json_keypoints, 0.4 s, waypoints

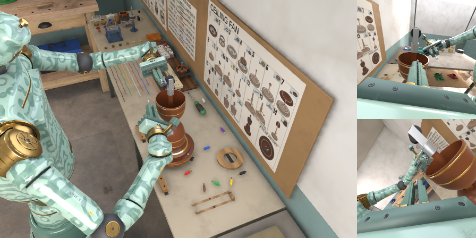R 465 -40 339, 17 98 6, 79 -10 -61, 10. L 551 90 349, -3 -100 -8, -99 4 -12, 2. Base. Camera 250 -867 1103, 26 67 -70, 93 -37 -1
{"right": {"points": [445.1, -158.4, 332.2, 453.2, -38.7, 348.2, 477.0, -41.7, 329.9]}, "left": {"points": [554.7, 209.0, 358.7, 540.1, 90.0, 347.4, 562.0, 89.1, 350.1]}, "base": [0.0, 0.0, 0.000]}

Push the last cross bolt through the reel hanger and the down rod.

{"right": {"points": [399.9, -116.9, 339.9, 463.1, -16.0, 357.4, 478.2, -25.9, 348.7]}, "left": {"points": [557.0, 185.7, 366.3, 546.5, 65.8, 366.7, 566.7, 65.7, 366.8]}, "base": [-0.1, -0.1, 0.001]}
